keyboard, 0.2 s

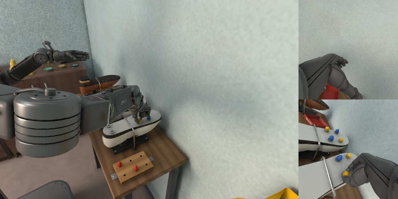R -31 458 561, -1 100 -2, 45 2 89, 3, tips 13 29 103, 13 53 105, 5 37 57, -8 34 51, -17 33 46. L -369 291 901, 93 9 -36, -36 -2 -93, 81, tips 13 10 103, 18 -89 104, 3 -89 105, -11 -90 102, -24 -88 86. Base. Camera 592, 2 53 85, 100 -3 0

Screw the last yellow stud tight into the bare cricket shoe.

R> r1 w1 e24 x3 middle 0 0 -2
